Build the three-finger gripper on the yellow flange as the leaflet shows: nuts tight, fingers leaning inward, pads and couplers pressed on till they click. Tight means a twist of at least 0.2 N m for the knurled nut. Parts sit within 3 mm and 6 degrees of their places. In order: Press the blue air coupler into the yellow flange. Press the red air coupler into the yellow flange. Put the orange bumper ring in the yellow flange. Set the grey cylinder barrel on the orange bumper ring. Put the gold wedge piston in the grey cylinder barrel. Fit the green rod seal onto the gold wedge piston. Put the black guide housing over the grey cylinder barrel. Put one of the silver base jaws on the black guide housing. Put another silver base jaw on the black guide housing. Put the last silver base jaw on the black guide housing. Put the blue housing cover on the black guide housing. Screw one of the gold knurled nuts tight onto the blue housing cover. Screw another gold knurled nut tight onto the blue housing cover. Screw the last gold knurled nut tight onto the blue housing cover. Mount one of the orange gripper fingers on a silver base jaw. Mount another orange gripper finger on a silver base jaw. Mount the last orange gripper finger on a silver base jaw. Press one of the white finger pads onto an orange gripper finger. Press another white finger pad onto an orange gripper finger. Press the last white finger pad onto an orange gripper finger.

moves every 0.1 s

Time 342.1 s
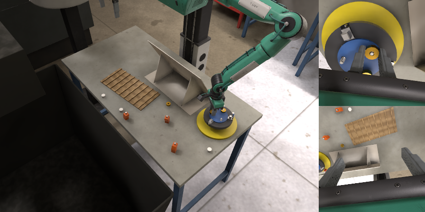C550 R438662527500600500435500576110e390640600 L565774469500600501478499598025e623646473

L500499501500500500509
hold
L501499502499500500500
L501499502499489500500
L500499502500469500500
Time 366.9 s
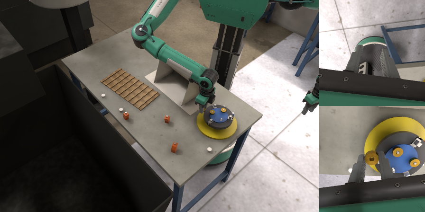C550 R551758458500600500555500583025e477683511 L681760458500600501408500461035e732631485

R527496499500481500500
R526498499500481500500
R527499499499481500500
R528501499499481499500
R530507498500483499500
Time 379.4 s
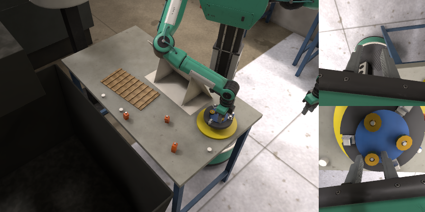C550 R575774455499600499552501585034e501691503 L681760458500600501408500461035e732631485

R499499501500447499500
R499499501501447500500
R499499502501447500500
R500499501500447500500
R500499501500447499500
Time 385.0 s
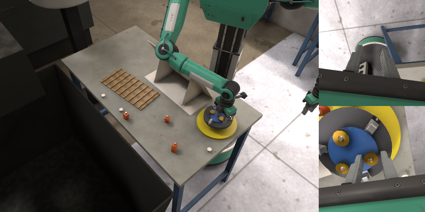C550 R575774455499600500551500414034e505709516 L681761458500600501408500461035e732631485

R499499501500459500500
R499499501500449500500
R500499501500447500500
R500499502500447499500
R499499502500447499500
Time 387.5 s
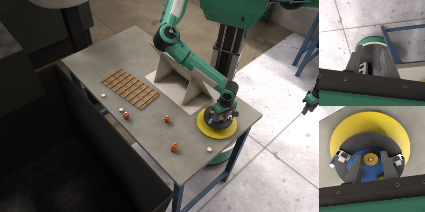C550 R575774455500600500412499452034e504674494 L681760458500600501408500461035e732631485

hold
hold
R499499502500500500466
hold
hold
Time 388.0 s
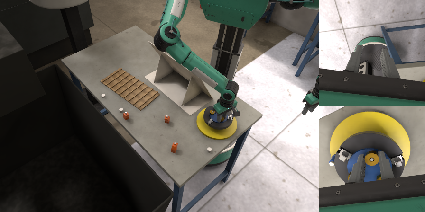C550 R576774455500600500413500450025e504674494 L682761458500600501408500461035e732631485

hold
R498499501499504501500
R499499501499523501500
R499499501500543501500
R499499501500552501500
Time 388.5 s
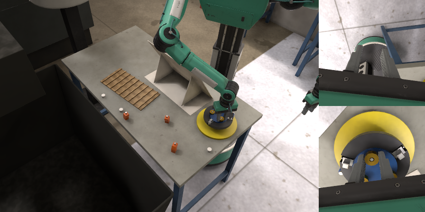C550 R576774455500600500401500490025e503675495 L681760458500600501408500461035e732631485

R498499501499554501500
R498499501499554501500
R498499501500554501500
R498499501500554501500e499514507
R498499501500554501500
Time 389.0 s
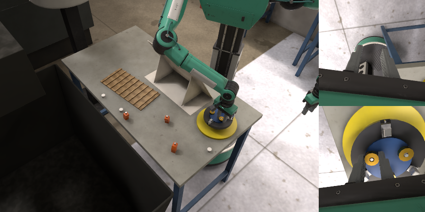C550 R576774455500600500437500578025e502681498 L682760458500600501408500461035e732631485

R498498501500554501500
R498498501500554501500
R498498501500555501500
R498498501500555501500
R499498501500554501500
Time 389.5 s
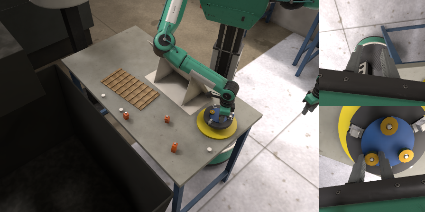C550 R576774455500600499532501595025e501688502 L681760458500600501408500461035e732631485

R499498501500554501500
R499498501500554500500
R499498501500554500500e503518510
R499498501500554500500
R499498501500554500500
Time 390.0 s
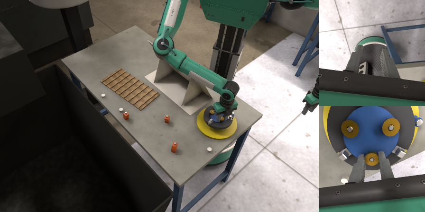C550 R575774455500600500597500524025e501697507 L681760458500600501408500461035e732631485

R499498501500554500500
R500498501500554500500
R500498501500554500500
R500498501500554500500
R500498501500554500500
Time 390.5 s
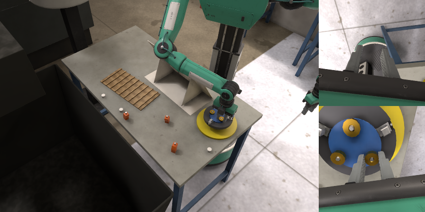C550 R575774455500600500573500432025e503705513 L681760458500600501408500461035e732631485

R500498501500550500500
R500498501500532500500
R500498501500512500500
hold
hold
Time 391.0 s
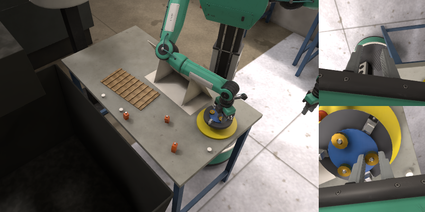C550 R575775456500600500541500409025e505710516 L681760458500600501408500461035e732631485

R500498501500500500514
R500498501500500500509
hold
R500499502
R500499502500487500500
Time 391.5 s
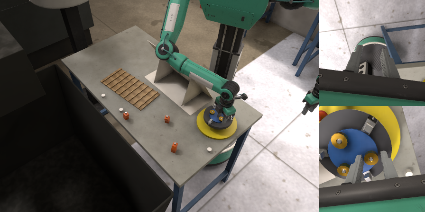C550 R575774455500600500543500410034e505710516 L681761458500600501408500461035e732631485

R500499502500467500500
R499499501500452500500
R499499501500448500500
R499499502500447500500
R500499502500447500500
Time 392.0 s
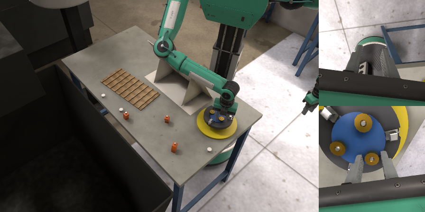C550 R575774455499600500597501476034e502702511 L681761458500600501408500461035e732631485

R500499502500447500500
R499499501500447500500
R499499501500447499500
R499499501500447499500
R500499502500447500500
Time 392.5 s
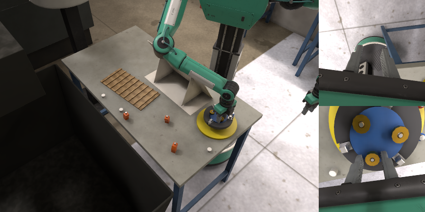C550 R575774455499600499574501568034e501693505 L681760458500600501408500461035e732631485

R500498502500447500500
R500498501501447500500
R499499501501447500500
R499499501500447499500
R499499502500447499500
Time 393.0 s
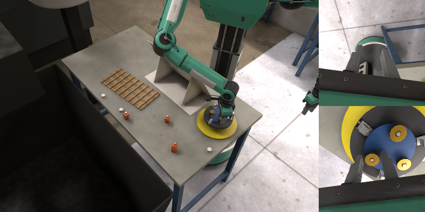C550 R575774455500600499485501599034e501685500 L681761458500600501408500461035e732631485

R499499502500447500500
R499499502500447500500
R500499501500447500500
R500499501501447500500
R499499501501447500500
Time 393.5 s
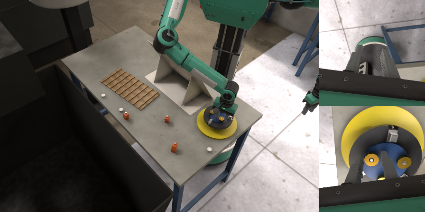C550 R575774455499600500409499542034e502679497 L681760458500600501408500461035e732631485

R499499502500447500500
R499499502500447500500
R500499502500447500500
R500499501500459499500
R499499501500480500500
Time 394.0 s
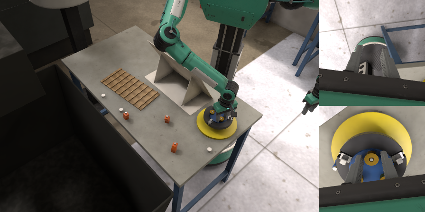C550 R575774455500600499409499459034e504674495 L681760458500600501408500461035e732631485

hold
R500499501500500500500
hold
hold
R499499502500500500500e503497498
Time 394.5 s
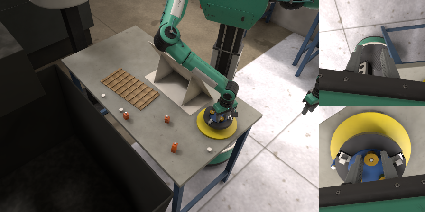C550 R575774455499600500409499458034e504674495 L681760458500600501408500461035e732631485

Re507488494
Re511483491
hold
hold
Re502498499
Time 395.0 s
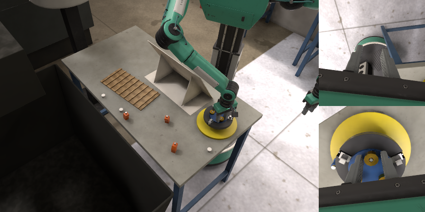C550 R575774455499600500409499458034e506669492 L682761458500600501408500461035e732631485

hold
hold
hold
R499499501500500500466
hold
hold
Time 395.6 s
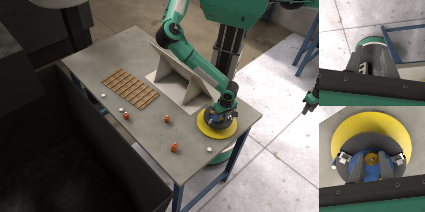C550 R576774455500600500409500458025e507668492 L682760458500600501408500461035e732631485

hold
R498499500500510500500
R498499501500531501500
R498499500499547501500
R498499500499552501500
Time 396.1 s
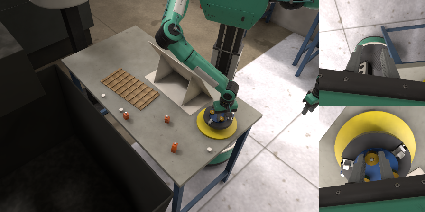C550 R576774456500600500400500495025e506669492 L681760458500600501408500461035e732631485

R498499500499553501500
R498499500499554501500
R498499500500554501500
R498499501500554501500
R497499501500554501500
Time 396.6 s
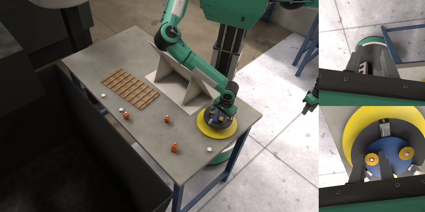C550 R576774455500600500441500580025e504673494 L681760458500600501408500461035e732631485

R497499501500554501500
R497499501500553501500
R497499501500553501500
R498499501500554501500
R498499501500554501500
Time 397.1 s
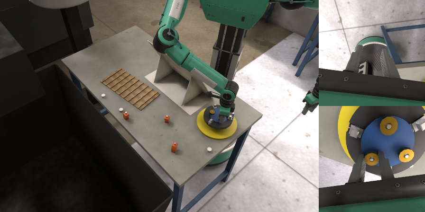C550 R576774455500600499534501594025e502678497 L681760458500600501408500461035e732631485

R498499501500554501500
R498499502500553501500
R498499502500553501500
R498499502501553501500
R498499502501553501500
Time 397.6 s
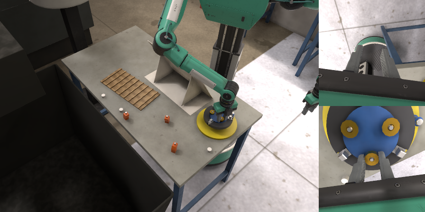C550 R576774455500600499597500524025e501684500 L681761458500600501408500461035e732631485

R499498502500554501500
R499498502500554501500
R499498502500553500500
R499498502500553500500
R500498502500553500500
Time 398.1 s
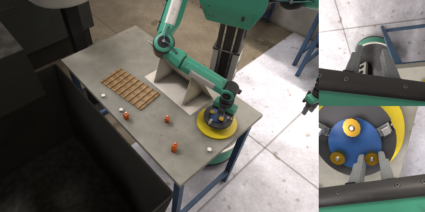C550 R575775455500600499574500432025e501692504 L681760458500600501408500461035e732631485

R500498501500553500500
R500498501500553500500
R500498501500553500500
R500498501500553500500e506512506
R500498501500543500500
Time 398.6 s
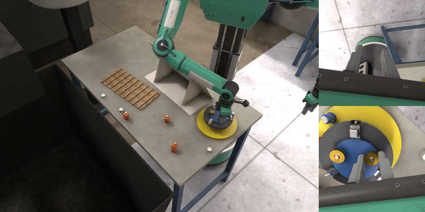C550 R575775455500600499485499401025e502700509 L681760458500600501408500461035e732631485

R500498501500523500500
hold
hold
R500498500500499500515
R500498500500499500509
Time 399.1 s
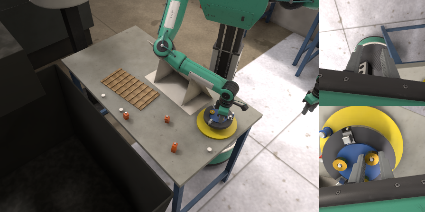C550 R575775455500600499465499406033e502701510 L681760458500600501408500461035e732631485

hold
hold
R500499502500498500500
R500499502500481500500
R499499502500460500500
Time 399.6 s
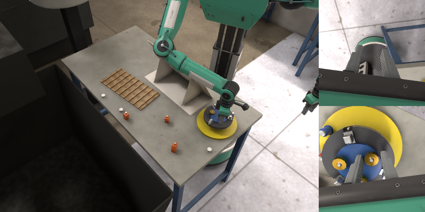C550 R575774455500600500476499403034e502700509 L681760458500600501408500461035e732631485

R499499502500449500500
R499499501500447500500
R500499501500447500500
R500499502500447500500
R500499502500447500500
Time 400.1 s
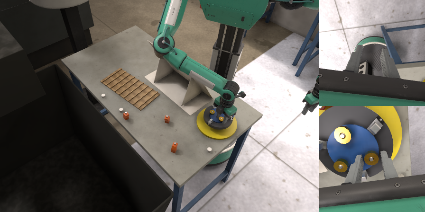C550 R575774455499600499566500425034e501692504 L681761458500600501408500461035e732631485

R499499502500447500500
R499499501500447499500
R499499501500447499500
R499499502500447500500
R499499502500447500500e504485491
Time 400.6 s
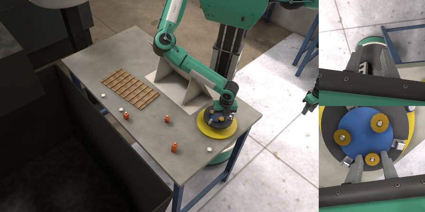C550 R575775455499600499599501513034e501685500 L681760458500600501408500461035e732631485

R500499501501447500500
R500499501500447500500
R500499502500447500500
R499498501500447500500
R499499501501447499500
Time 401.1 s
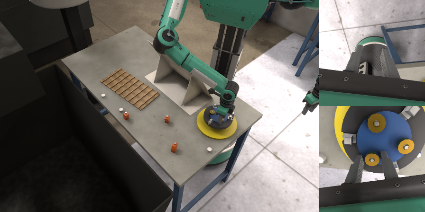C550 R575774455499600499544501590034e503678497 L681760458500600501408500461035e732631485

R499499501501447499500
R499499502500447500500
R499499502500447500500
R500499501500447500500
R500499501500447500500
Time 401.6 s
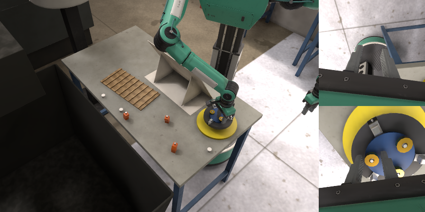C550 R575774455499600499450500586034e504674494 L681760458500600501408500461035e732631485

R499499502500447499500
R499499501501450500500
R499499501501467500500
R500499501500487500500
hold
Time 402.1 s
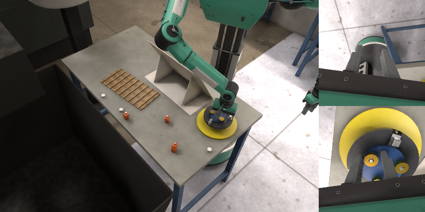C550 R575775455499600500406499535034e505671493 L681760458500600501408500461035e732631485

R500499502
hold
hold
R500499502500500500466
hold
hold
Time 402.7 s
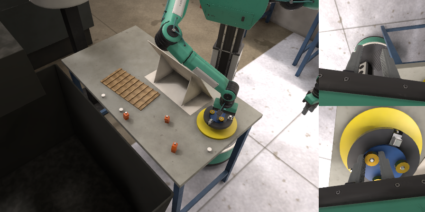C550 R576774455499600500406499535025e505671493 L682761458500600501408500461035e732631485

hold
R498499502500509500500e502499499
R498499502500528500500
R498499502500544500500
R499499502500550500500
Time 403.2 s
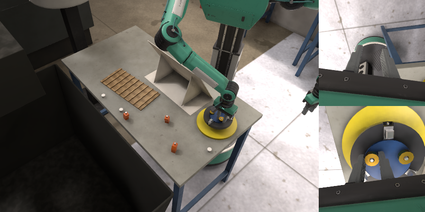C550 R576775455500600500431500572025e505672494 L682761458500600501408500461035e732631485

R499499502499551500500
R499499502499550500500
R499499502500550500500
R499499502500550501500
R499499501500550501500
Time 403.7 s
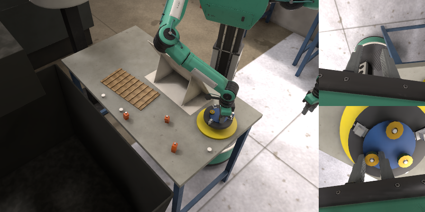C550 R576775455499600500516500599025e503676496 L681760458500600501408500461035e732631485

R499499501500550500500
R499499501499550500500
R499499501499550501500
R499499501500550501500
R499499501500550500500
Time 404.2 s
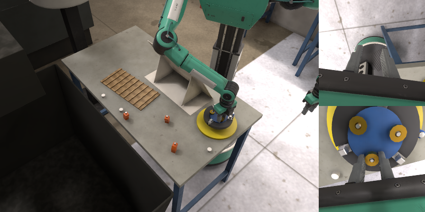C550 R575775455500600500589500546025e502682498 L681760458500600501408500461035e732631485

R499498501499546500500
R499498501499540501500
R499498501500535501500
R499498501500532501500
R499498501500532501500
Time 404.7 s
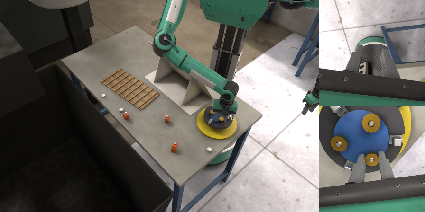C550 R575775455500600500598500479025e501687501 L681760458500600501408500461035e732631485

R499498501500532501500
R499498501500533501500
R499498501500533501500
R499498501500527500500
R499498501500515500500
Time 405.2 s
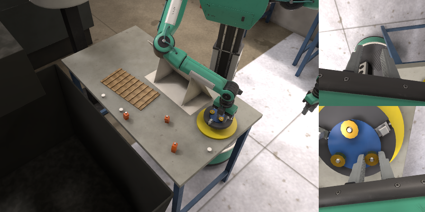C550 R575775455500600500575500433026e501691504 L681760458500600501408500461035e732631485

hold
hold
R500498502500502501514
R500498502500501501509
R500498502500501500500
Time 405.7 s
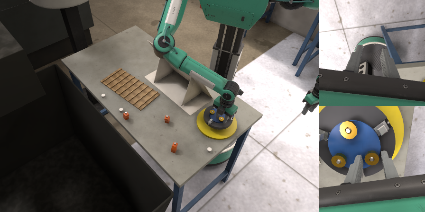C550 R575774455499600500573501432035e501691504 L681760458500600501408500461035e732631485

hold
R499499501
R499489501
R498477502500500500506
R488472503500498500500
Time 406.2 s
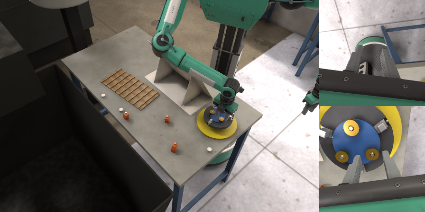C550 R575768456500600500573500432041e499689503 L681761458500600501408500461035e732631485

R475475505500497500500
R461482507500494500500
R452488508500491500500
R447494509500490500500e460485516
R447498509500490500500
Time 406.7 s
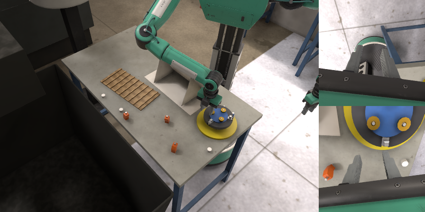C550 R552761459499600499582500442041e480681509 L681760458500600500408500461035e732631485

R448500509500489500500
R447500509500489500500
R447500509500490500500
R447502509500490500500
R448505508500490500500
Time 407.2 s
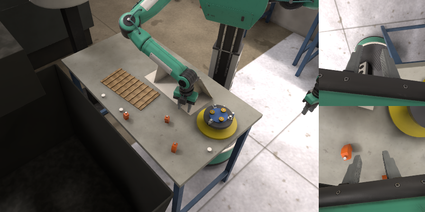C550 R524762463499600499592500460041e462676522 L681760458500600501408500461035e732631485

R448508508500490500500e476490523
R455513507500492500500
R463518506500494500500
R478521505
R490519503500499500500
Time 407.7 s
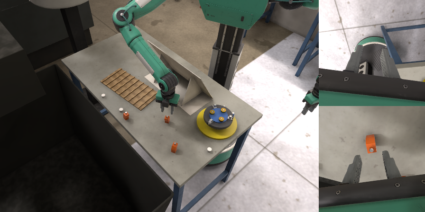C550 R505771465500600500595500470041e453675531 L681760458500600500408500461035e732631485

R498511501
hold
R500499501
hold
R499500502
R499507502
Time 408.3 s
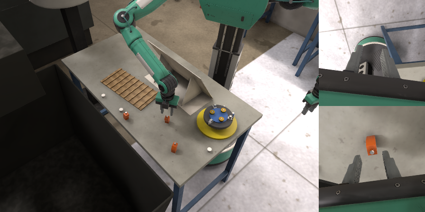C550 R505773465500600500596500470041e454677532 L681760458500600501408500461035e732631485

R500516502
R500523502499500500500
R500525501
R499522501
R500517501
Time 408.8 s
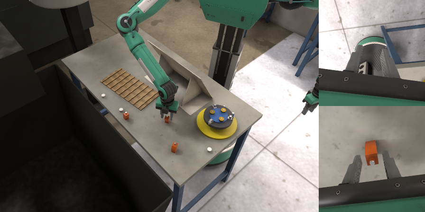C550 R505785466500600499596500470041e457683531 L681760458500600501408500461035e732631485

R500510502
hold
hold
R499499501500500499460
R499499501
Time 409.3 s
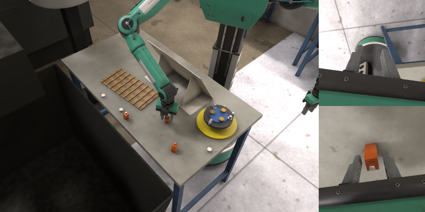C550 R505787466500600499596500471032e458684531 L681760458500600501408500461035e732631485

hold
hold
hold
hold
R501486501
R505473501500499500500e494485497
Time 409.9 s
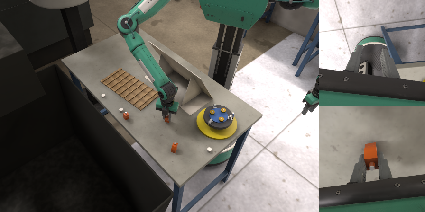C550 R505784466500600499596499471021e458683531 L681760458500600501408500461035e732631485

R517465501500497501500e497482491
R532464502500494501500
R542466501500491500500
R546471501501489500500
R549475501501488500500
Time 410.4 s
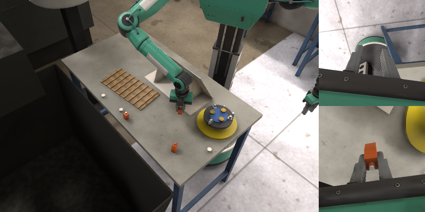C550 R525767466499600499599500485021e460676524 L682760458500600501408500461035e732631485

R550477502500488500500
R550477502500489500500e524494474
R550478504500489500500e526493473
R551479508500489500500
R550481511500489500500
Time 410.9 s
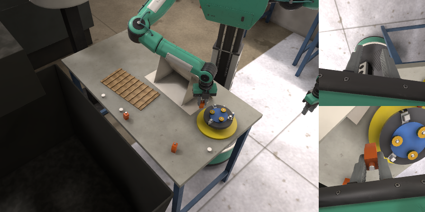C550 R552756467499600499600501506021e472674511 L681761458500600501408500461035e732631485

R547483518500489499500
R542489524500489499500
R533502524500492500500
R522514520500495500500
R511520512
